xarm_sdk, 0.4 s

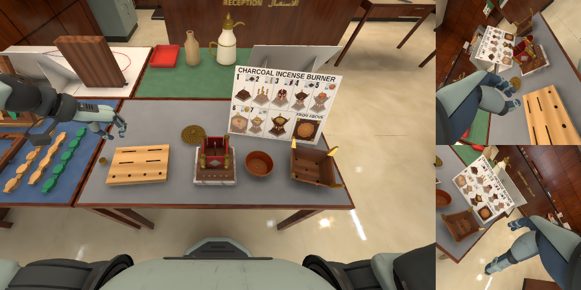R 305 -464 422, 0 -1 -100, 100 0 0, 81, tips 13 -11 103, 20 89 104, 5 90 105, -9 34 55. L 425 301 269, 1 0 -100, -50 87 -1, 14, tips 13 -26 104, 20 -52 106, 5 -53 105, -8 -34 55. Base. Head 0 55. Camera 124 10 657, 57 0 -82, 0 -100 1
right.set_servo_cartesian([304.8, -463.9, 421.6, -179.9, 0.4, 90.0])
right.set_gripper_position(850)
right.move_thumb(12.6, -10.6, 103.2)
right.move_index(19.7, 88.9, 104.3)
right.move_middle(5.4, 89.6, 105.3)
right.move_ring(-8.6, 33.8, 55.4)
left.set_servo_cartesian([425.1, 300.9, 269.2, -179.6, 0.2, -149.9])
left.set_gripper_position(149)
left.move_thumb(13.2, -25.8, 104.0)
left.move_index(19.8, -52.4, 105.6)
left.move_middle(5.2, -52.9, 105.1)
left.move_ring(-8.1, -34.1, 55.2)
base.move(0.0, 0.0, 0.0)
head.move(0.1, 55.3)

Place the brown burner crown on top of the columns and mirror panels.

right.set_servo_cartesian([304.5, -473.7, 417.4, -179.9, 0.0, 90.0])
right.move_thumb(12.5, -10.3, 103.3)
right.move_index(19.8, 89.0, 104.3)
right.move_middle(5.5, 89.6, 105.3)
right.move_ring(-8.6, 33.8, 55.3)
left.set_servo_cartesian([424.9, 292.9, 271.6, -180.3, 0.5, -149.5])
left.set_gripper_position(150)
left.move_thumb(13.2, -25.4, 104.2)
left.move_ring(-8.2, -34.1, 55.3)
base.move(-1.5, -88.9, -0.2)
head.move(0.0, 55.3)
